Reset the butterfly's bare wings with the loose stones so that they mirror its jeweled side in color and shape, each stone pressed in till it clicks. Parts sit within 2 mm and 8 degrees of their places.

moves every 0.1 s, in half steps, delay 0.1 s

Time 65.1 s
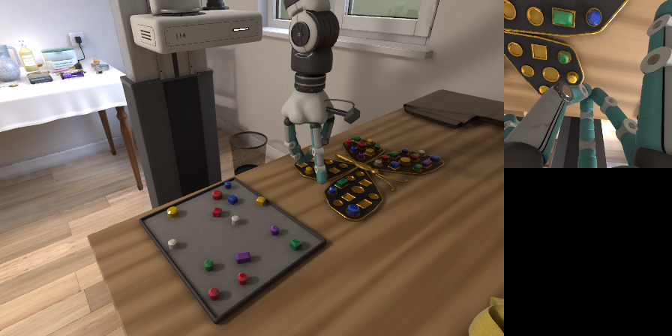C531 R525578394500600500401500515004t500492647i603467638m508508648r492508648l392465633e492427433

R425482427500518500500t500489500m504508499r496508499l497499497
R428494431500518500500
R432498435500518500500i506498495l499500499
R443498446499516502500
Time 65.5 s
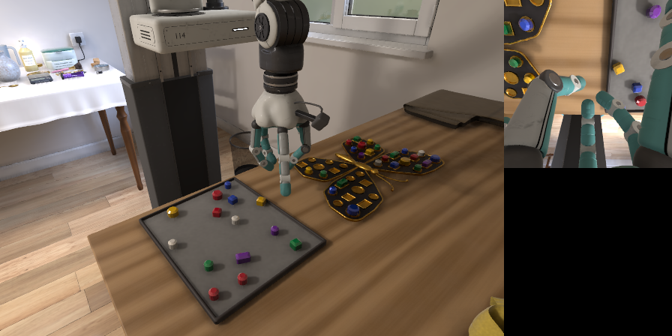C531 R510574379501600500404501529023t500481647i608465633m511516646r489515646l388464630e482426427

R456500461499514502500
R473500477499510502500
R489498491i502499498
hold
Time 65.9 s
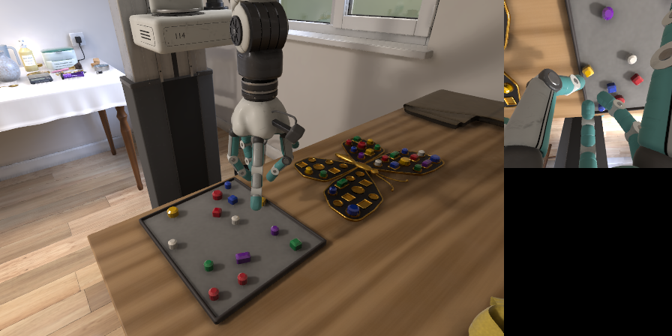C531 R502574371500600500407500538024t500480647i611464631m512516646r488516646l388464630e477427422

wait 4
R499500502
hold
hold
hold
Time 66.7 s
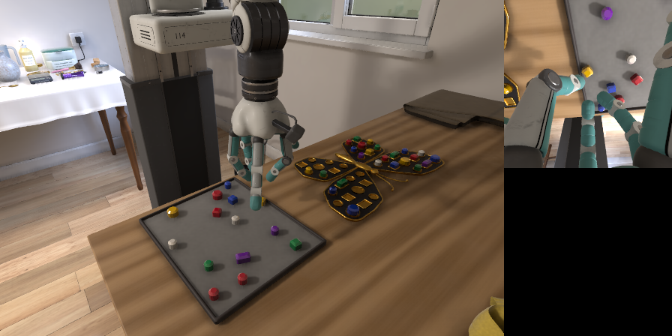C531 R502574371500600500407500537024t500480647i613463629m512516646r488516646l388464630e477427422

R498528499
R499556497501502498500
R498562499i499500500
R498550499
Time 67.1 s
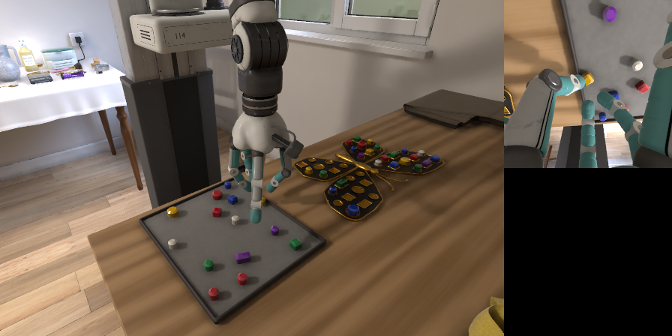C531 R502582371500600501408500538024t500480647i613463629m512516646r488516646l388464629e478431419

R499534502
R499520502
Ri501500500
Ri500500501
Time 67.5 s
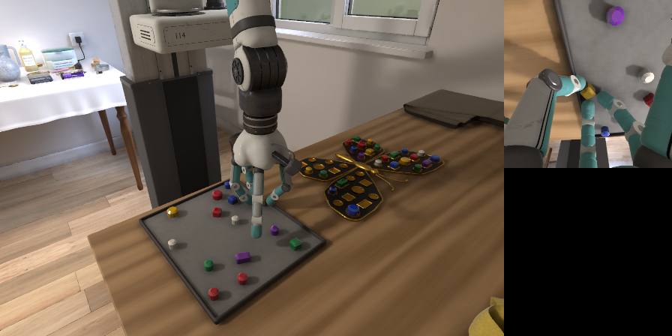C531 R503589371500600500408500538024t500481646i612463629m512516646r488516646l388464629e480437415

Ri500500501
Rt500500501m499499500r501499500
Rt500503501m497496500r503496500
Rt500503501
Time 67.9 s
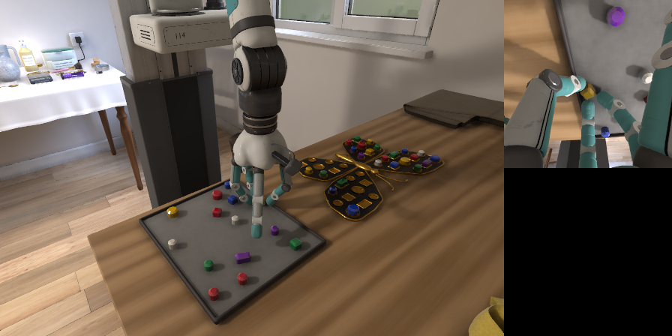C531 R503589371501600500408501538023t500482646i612464630m512516647r489516646l388464629e480437415

Rt500504500m497496500r503496500
Rt500505500m497496500r503496500
Rt500499500m498497500r502498500
Rt500501499m499498498r501498498l501500501
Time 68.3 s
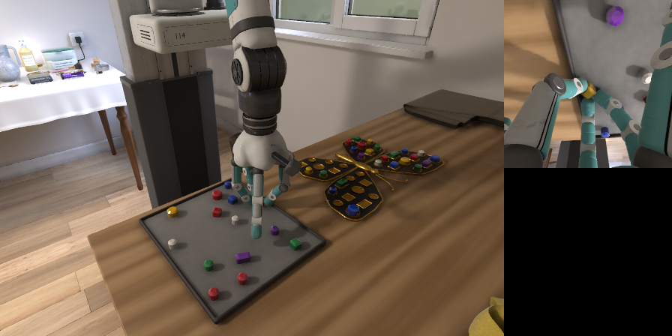C531 R502589371501600500408500538015t500485647i611464631m509513648r491513647l388464629e480437415

Ri499500500m499498498r500499498l503501502
Rl504501503
Ri499500501l503501503
hold
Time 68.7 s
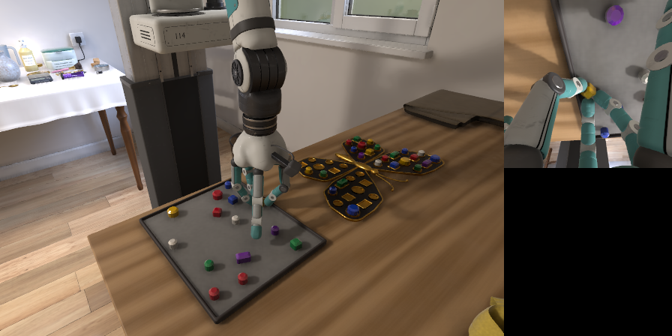C531 R502589371500600500408500538015t500484646i608465634m509513647r491513646l391465632e480437415

hold
R497492501
R497484501
R497476501
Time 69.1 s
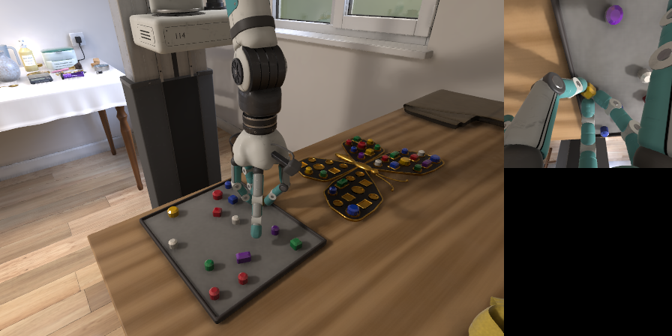C531 R502588371500600500408500538015t500484646i610464632m509513647r491513646l391465633e480437415

R501474503500498500500
R514474508500488500500
R528476521500478500500
R543478532500470500500
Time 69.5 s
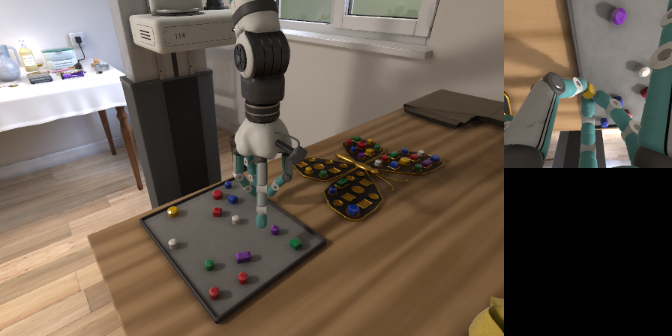C531 R504583372500600500405500533015t500484646i610464632m509513647r491513646l391465633e480433418

R553480539500464500500
R558482541500462500500
R560486542500462500500
R559494544500462500500
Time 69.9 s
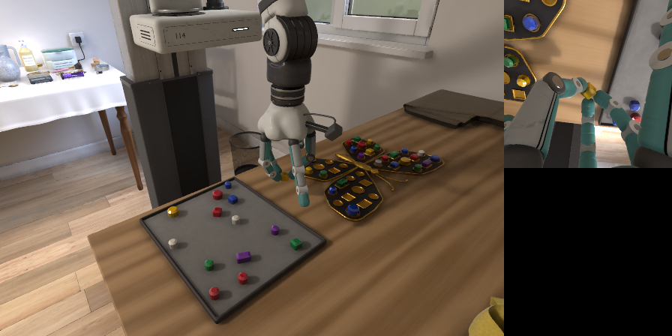C531 R516579380500600500400500506015t500484646i610464632m509513647r491513646l391465633e485430424

R559498544501462498500
R559500544501462498500
R559500544500462500500
R558506543500462500500
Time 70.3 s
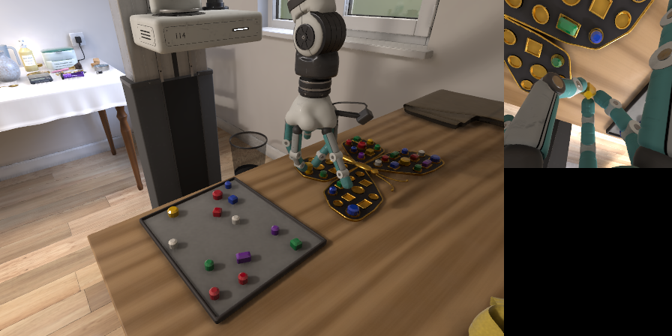C531 R530579390500600500403500478015t500484646i610464632m509513647r491513646l391465633e492430429

R557510540501464498500
R552514536501464498500
R545516533501464498500
R533516525500468500500
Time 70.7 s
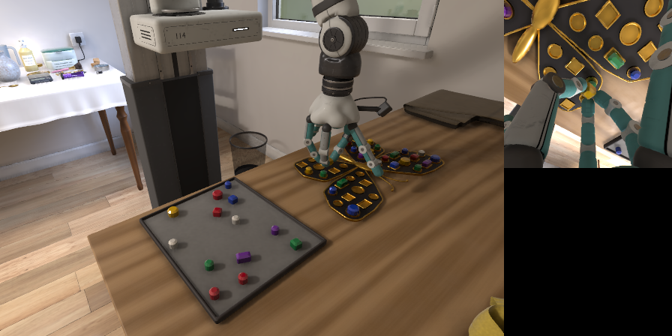C531 R542582398500600500413500451015t500484646i610464632m509513647r491513646l391465633e500433434

R521514516500476500500
R509508509501486498500
hold
hold
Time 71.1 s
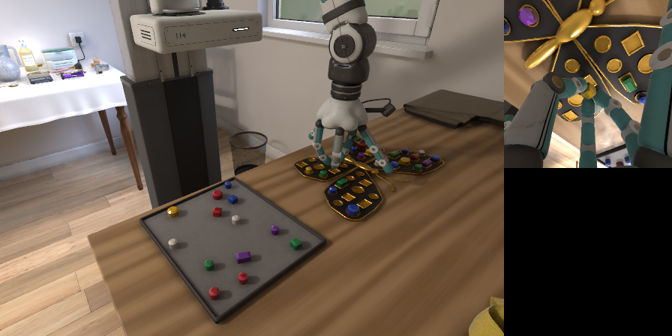C531 R546585401500600500421500439015t500484646i610464632m509513647r491513646l391465633e504436435

hold
hold
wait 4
R496498500500510500500
R496500500500520500500
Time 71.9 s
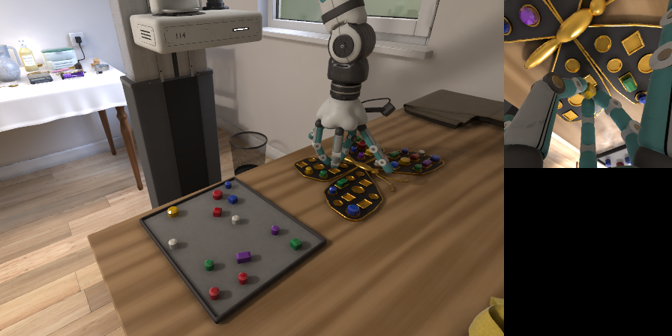C531 R546585401500600500420500439015t500484646i610464632m509513647r491513646l391465633e504436435

R496506500
R497514501500504500500
R498514499
R498512499
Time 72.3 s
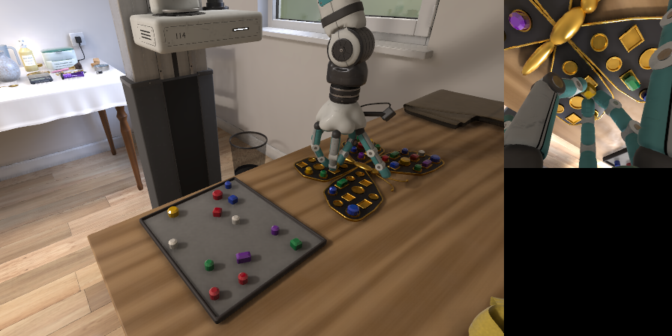C531 R546587401500600500416500446015t500484646i610464632m509513647r491513646l391465633e504437435

R497508501
R497504501
hold
hold
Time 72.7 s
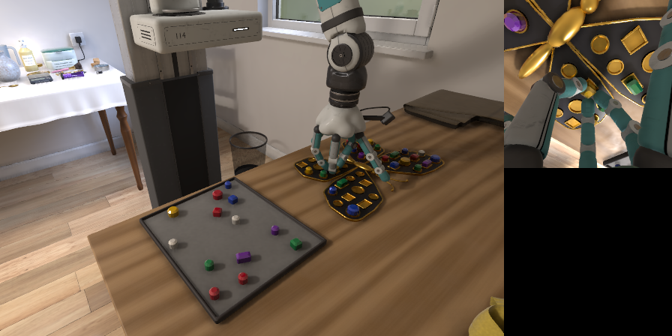C531 R546589401500600500416500446015t500484646i610464632m509512647r491512646l391465633e505438434

Rm500499499
Rt500501500m500499500
Rt500499500m500501500r500501500
Rm500501500
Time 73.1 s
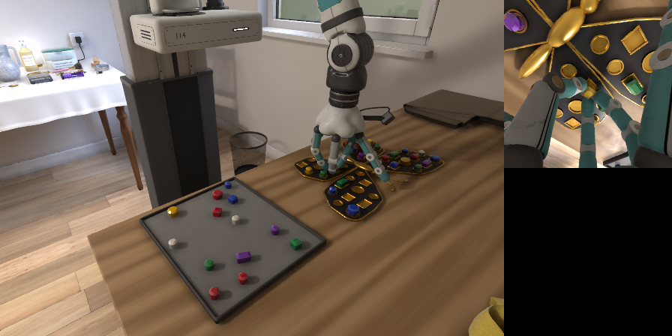C531 R546589401500600500416500446015t500484647i610464632m509513646r491512646l391465633e505438434

Rt500499500m501501500r499501500
Rt500499500m501501500r499502500
Rt500498500m502502500r498502500
Rr499501500
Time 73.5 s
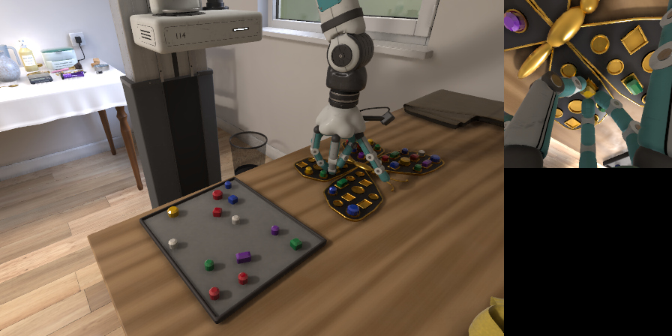C531 R546589401500600500416500446019t500482647i610464632m510514646r490514646l391465633e505438434

Rl499500499
R497486501i502500498r499501501l498499498
R499474502t500502500i503499497m499499500r500500501l496499496
R502474501t500505500m497496500r502497501
R502482501t500505500
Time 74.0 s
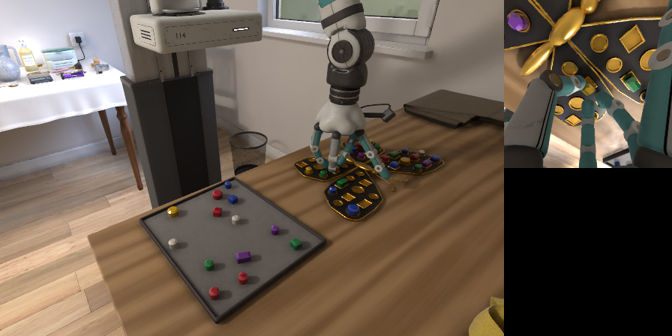C531 R546586401500600500416500446021t500481647i610464632m511515646r489515646l390464632e504437435

R502490501t500506500m497496500r503496500
R500496500t500505500m497496500r504495500
R498500499t500505500m497496500r503495500
Rt500506500m497496500r504495500
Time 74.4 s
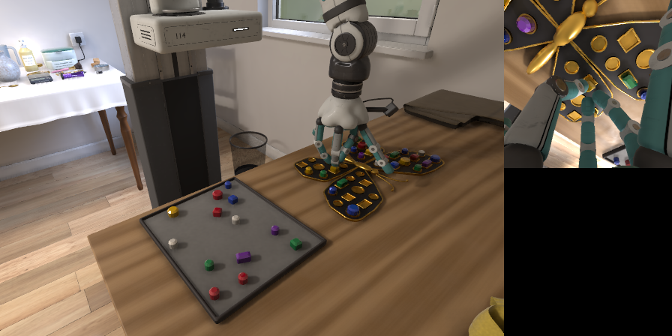C531 R547584401500600500416500446010t500488647i610464631m508511647r492511647l388464629e504435436

R497500501t500506500m496495500r505494501
R497502501t500505500m495494502r505494501
R497504501t500504498m494494500r506494499
R497508501t500513492i501500500m491489491r511487492l503501503
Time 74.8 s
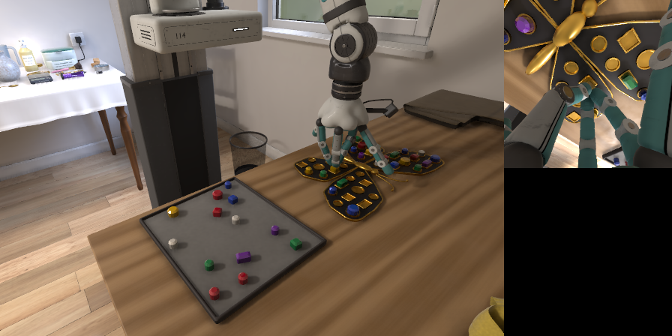C531 R547585401500600500416500446001t500494647i610464631m507507649r494507650l388464629e504436435

R497514501t500514492i496502504m490489490r511487492l506502505
R497520501t500509495i492503506m493493492r509491494
R500526500t500504498i494502505m495497496r506495497l506502505
R500532500t500506496m494495495r508493495l506502505
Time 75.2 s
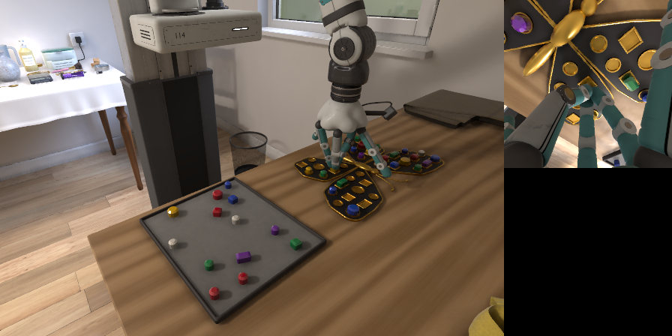C531 R547586401500600500416500446000t500496647i608465634m506505649r494505651l392465633e505437435

Rt500506497i503499498l504501503
R499530502i506498495
Rl499499499
Ri505498496l497499498
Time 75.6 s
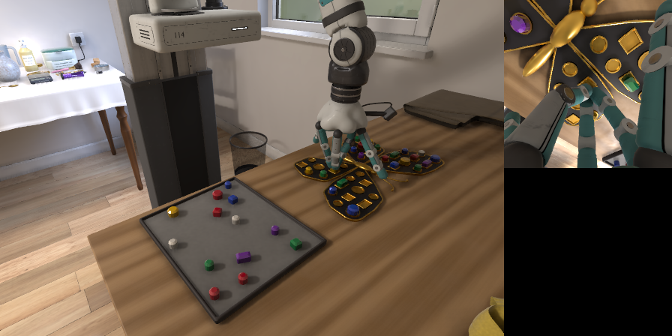C531 R547586401500600500416500446000t500495647i603466637m507506648r494505651l397467637e505437435

R499526502
R499506502t500501498m496497497r505496497l497499497
R496482498t500492500i504499496m501504498r499505499l495498496
R488462482t500486501i504499496m504509498r495510498l493498494
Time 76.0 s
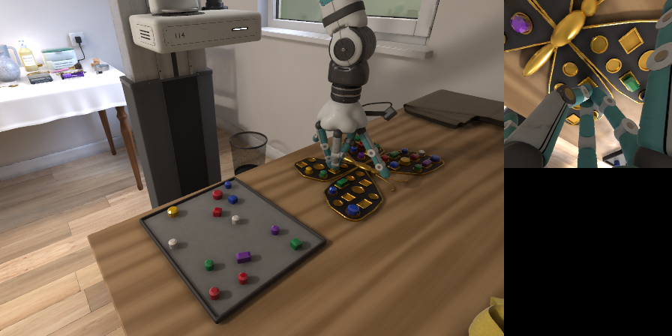C531 R547586401500600500416500446000t500495647i607465634m507506648r494505651l394466635e505437435

R472452464t500486501r494511498l494498495
R452452440t500492500r494511500
R442458419500498500500r497504498
R439474410500496500500
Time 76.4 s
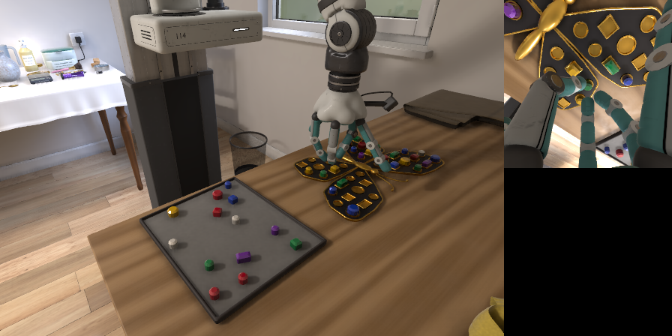C531 R542578394500600500416500446020t500481647i607465634m510514646r489514648l388464630e498432434

R438490407
R437496406498498499500
R435498405498496499500
R434498407
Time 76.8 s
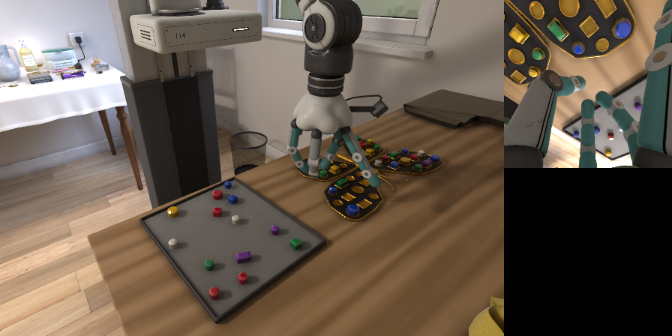C531 R529574373501600500417501444022t500481647i607465634m511515646r489515646l388463629e489432425

R436498408499498502500
R436498408499498502500
R437500406
R437500406498498499500
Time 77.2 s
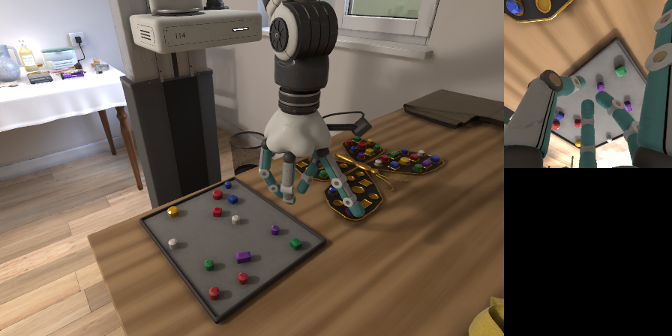C531 R515574353500600500418500442022t500481647i607465634m511515646r489515646l388463629e482438415

R438498409498496499500
R441498417
R448498425499498502500
R461498441
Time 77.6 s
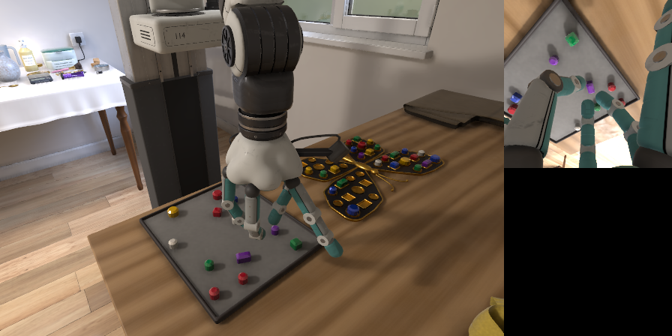C531 R502574333501600500419501441022t500481647i607465634m511515646r489515646l388463629e474446407

R472498459498498499500
R485498480
hold
hold
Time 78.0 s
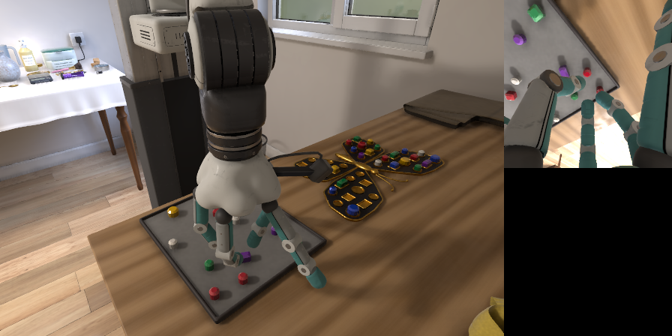C531 R495574323501600500420501440022t500481647i607465634m511515646r489515646l388463629e471452403

hold
hold
hold
R500500504
hold
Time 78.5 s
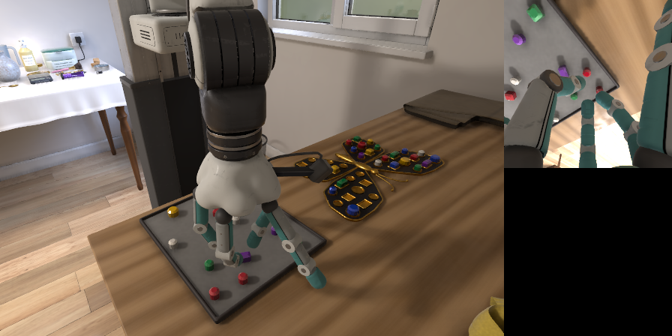C531 R495574323500600500420500440022t500481647i607465634m511515646r489515646l388463629e471452403

hold
hold
R499528502
R499556502
R501562503
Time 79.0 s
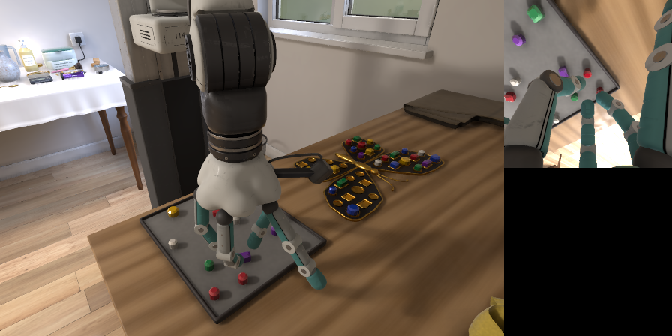C531 R495577324500600500420500440022t500481647i607465634m511515646r489515646l388463629e471453402

R499548502
R498532504
R499520502
hold
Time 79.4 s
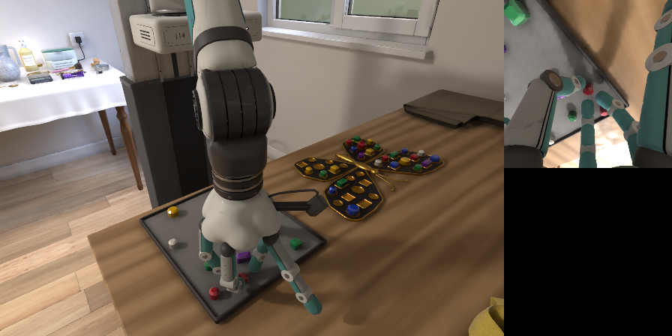C531 R495588324500600500420500440022t500481647i607465634m511515646r489515646l388463629e472461400

R499500502
Rt500502500i505498495m499499500r501499500
Rt500505500m498496500r503496500
hold
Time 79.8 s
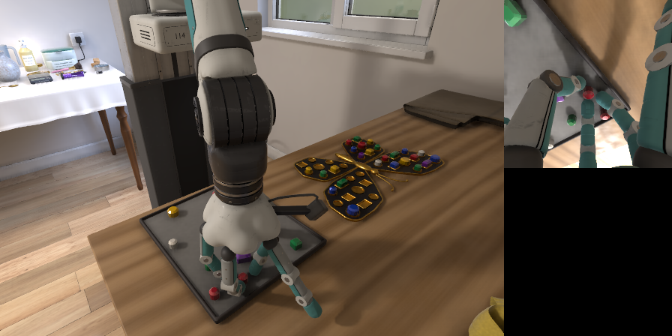C531 R496589324500600500420500440021t500482647i607465634m511515646r489515646l388463629e472461399

Rt500505500m497496500r503496500
Rt500505500m497496500r503496500
Rt500501500m498498500r502498500
Rt500502499i503499497m499499499r501499499l501500501
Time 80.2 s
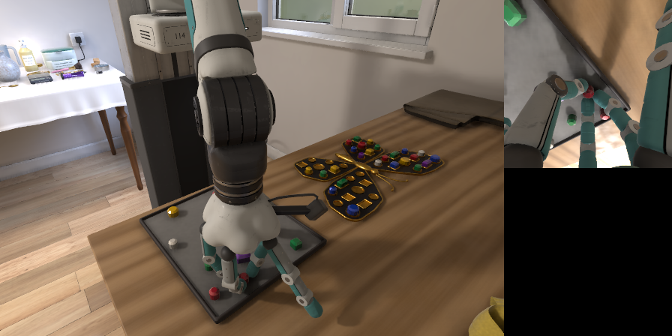C531 R496589324500600500420500440013t500486647i608465633m509512647r491512647l388463629e472461400

Ri503499498r501499498l503501503
Rt500502498i502500498l504501503
Rl503501502
Ri499500500l502501501
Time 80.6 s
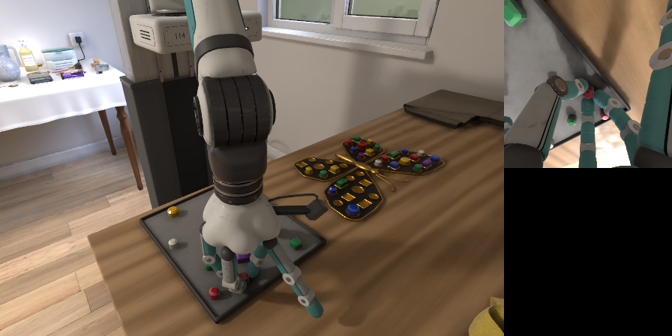C531 R496589324500600500420500440013t500487647i609464632m509512647r491512647l390464631e472461400

Ri498501502l501501501
R499490502
R499482502
R499476502
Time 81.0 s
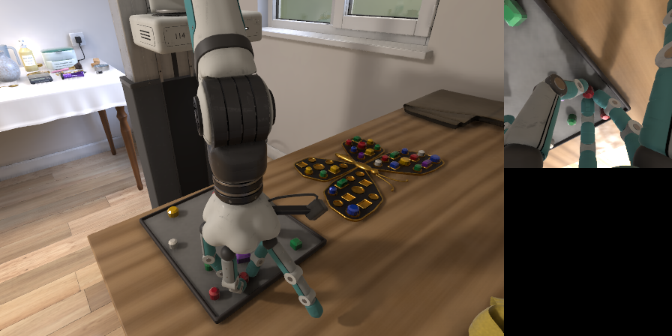C531 R496589324500600500420500440013t500486646i609465633m509512647r491512647l392465633e472461400

R500474504
R509472524
R519472546
R529472572
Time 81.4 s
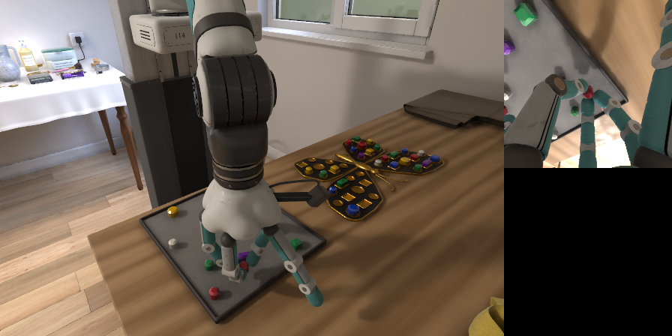C531 R496584326501600500420500440013t500486646i608465634m509512647r491512647l392465634e472456401

R537476589
R543484596
R542492597502500501500
R540498597
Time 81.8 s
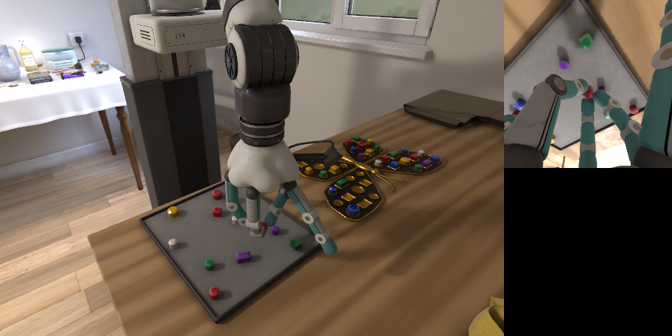C531 R504579343500600499420500440013t500486646i608465634m509512647r491512647l392465634e477443409

R540498597
R540498597
R540498597
R540500597
